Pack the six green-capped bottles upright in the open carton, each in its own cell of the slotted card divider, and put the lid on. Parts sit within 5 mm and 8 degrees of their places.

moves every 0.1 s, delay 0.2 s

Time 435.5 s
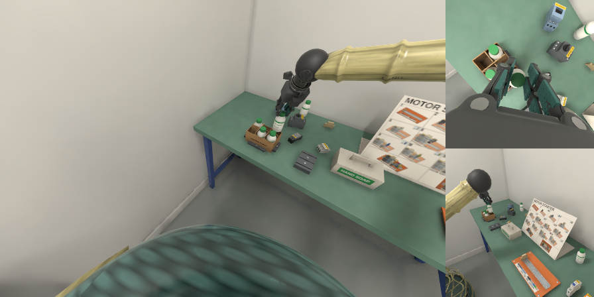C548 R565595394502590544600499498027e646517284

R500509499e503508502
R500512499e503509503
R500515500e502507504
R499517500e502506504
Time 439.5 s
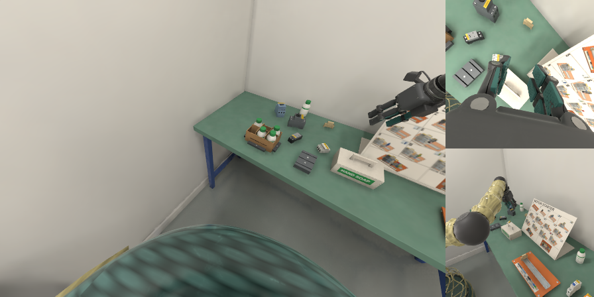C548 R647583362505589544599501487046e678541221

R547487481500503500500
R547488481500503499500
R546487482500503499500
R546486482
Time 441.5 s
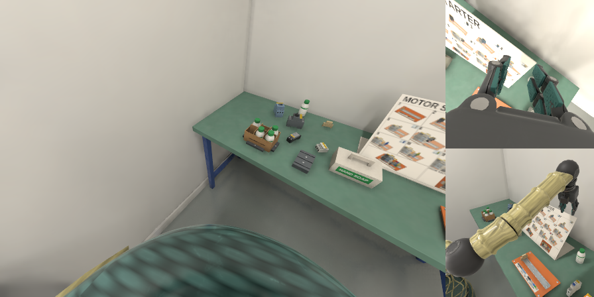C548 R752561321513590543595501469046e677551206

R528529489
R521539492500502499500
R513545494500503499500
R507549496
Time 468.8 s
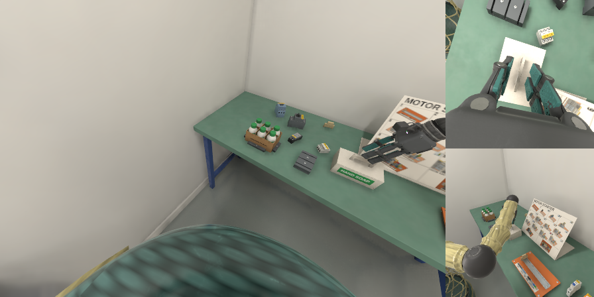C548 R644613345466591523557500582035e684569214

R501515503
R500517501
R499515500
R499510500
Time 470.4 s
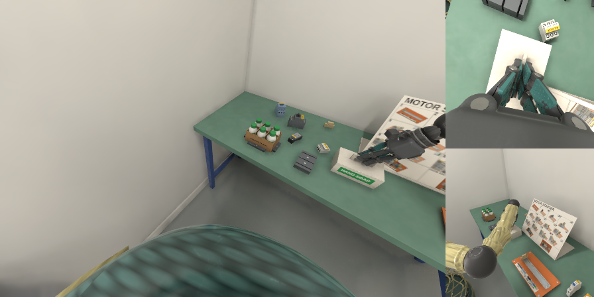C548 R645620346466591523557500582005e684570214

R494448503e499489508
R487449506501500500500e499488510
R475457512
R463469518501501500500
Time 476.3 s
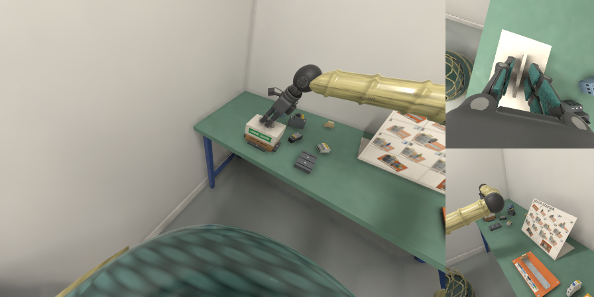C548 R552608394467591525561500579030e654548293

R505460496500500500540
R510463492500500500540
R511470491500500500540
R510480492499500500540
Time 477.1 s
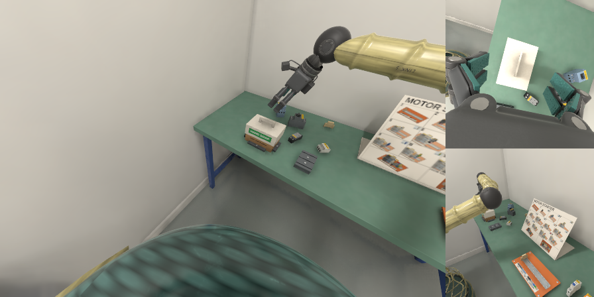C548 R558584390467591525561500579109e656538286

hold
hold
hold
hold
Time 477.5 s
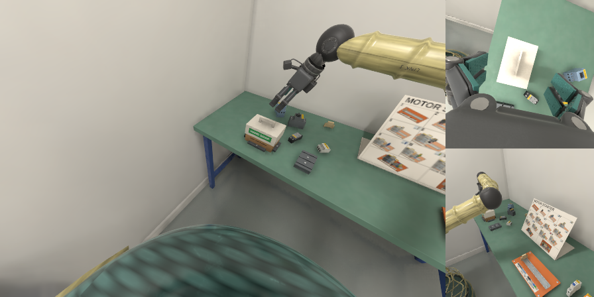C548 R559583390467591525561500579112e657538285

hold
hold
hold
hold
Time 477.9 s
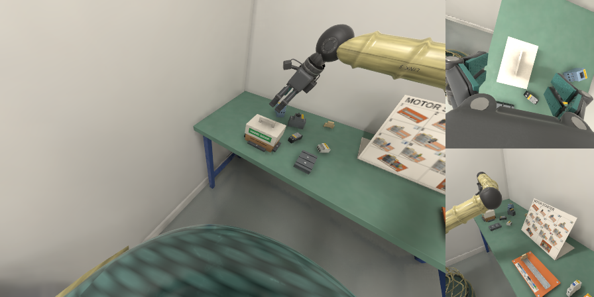C548 R559583390467591525561500579112e657538285

hold
hold
hold
hold
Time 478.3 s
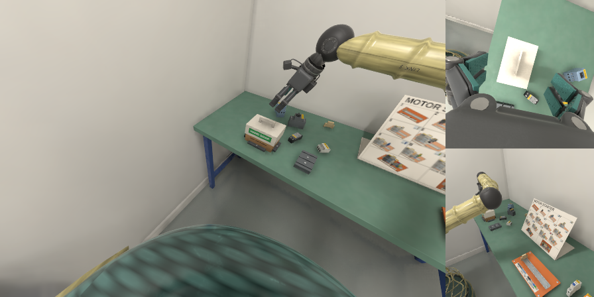C548 R559583390467591525561500579112e657538285

done
